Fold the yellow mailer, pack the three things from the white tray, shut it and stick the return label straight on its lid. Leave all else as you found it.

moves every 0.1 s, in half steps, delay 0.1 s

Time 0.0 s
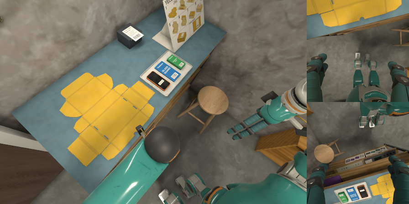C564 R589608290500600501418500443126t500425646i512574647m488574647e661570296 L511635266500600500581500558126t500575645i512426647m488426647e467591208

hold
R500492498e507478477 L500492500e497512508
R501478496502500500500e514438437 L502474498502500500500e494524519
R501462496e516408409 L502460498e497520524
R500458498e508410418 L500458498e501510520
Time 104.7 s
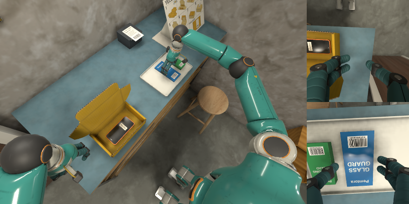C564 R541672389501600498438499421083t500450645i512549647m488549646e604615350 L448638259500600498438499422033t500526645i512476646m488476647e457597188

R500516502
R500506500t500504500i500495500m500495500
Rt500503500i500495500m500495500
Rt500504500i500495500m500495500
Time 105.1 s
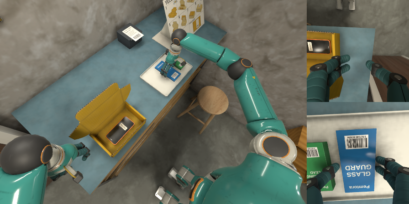C564 R541675390500600499438500421076t500452645i512545647m488545646e604615350 L448638259500600499438499422033t500526645i512476646m488476647e457597188

R500504500t500499500i500495500m500495500
Ri500495500m500495500
Ri500495500m500495500
Ri500495500m500500501
Rt500503500i500499500m500499500
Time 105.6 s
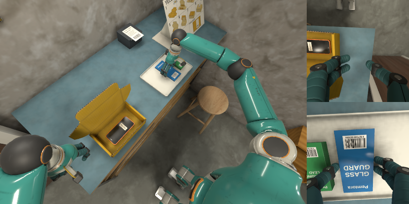C564 R541675389500600499438499421073t500451645i512541647m488541646e604615350 L448638259500600498438499422033t500526645i512476646m488476647e457597188

R502502500t500507501i500498500m500497500
R502496500t500511501i500495500m500494500
R500478500t500511500i500493499m500492499
R500454500
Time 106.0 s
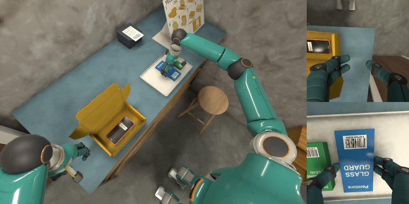C564 R541673390501600499438499421070t500454646i512541647m488541647e604615350 L448638259500600498438499422033t500526645i512476646m488476647e457597188

R496438487500492500500i500491499m500491499
R484430466500476500500
R473444440500466500500i500493500m500492500e502474498
R466466421500464498500e498480498
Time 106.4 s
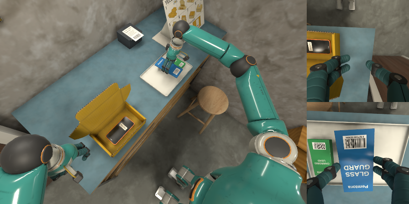C564 R538660382500600499451499413070t500453646i512540646m488540646e604609350 L448638259500600498438499422033t500526645i512476646m488476647e457597188

R461482410500464498500e490490499
R460486406500464500500e488494498
R460488406498464500500
R460486406498462500500
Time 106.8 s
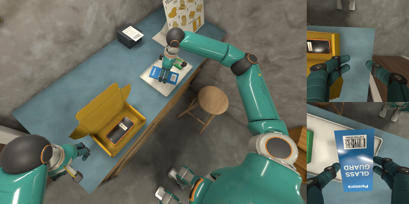C564 R529656362501600500476500403070t500453646i512540647m488540647e601608349 L448638259500600498438499422033t500526645i512476646m488476647e457597188

R459488408498462500500
R459488408500464500500
R457488410500464500500
R453490411498464500500
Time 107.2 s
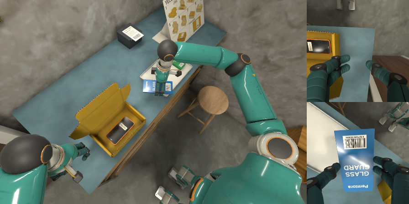C564 R520654342501600500505500400070t500453646i512540647m488540647e592608348 L448638259500600498438499422033t500526645i512476646m488476647e457597188

R448494417498464500500e440500484
R443498424498464500500e436498480
R441500428500462500500e433502475
R438502432500464502500e427502469
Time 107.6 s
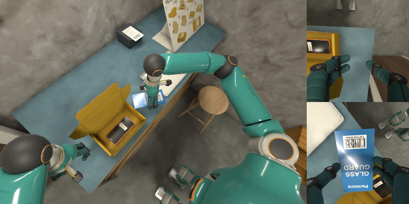C564 R507653325502600500532500405070t500453646i512540647m488540647e578608344 L448638259500600498438499422033t500526645i512476646m488476647e457597188

R436504433500464502500e428502465
R434502433500464502500e430500461
R434506431500462500500
R434502433500462500500
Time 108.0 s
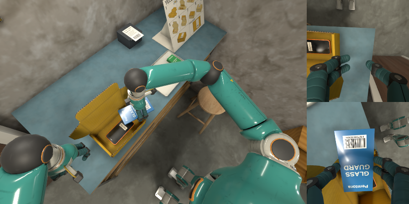C564 R493654310502600500557499418070t500453646i512540647m488540647e562609335 L448638259500600498438499422033t500526645i512476646m488476647e457597188

R436504433500464502500
R436504433500464502500
R450502447500472502500
R477500475
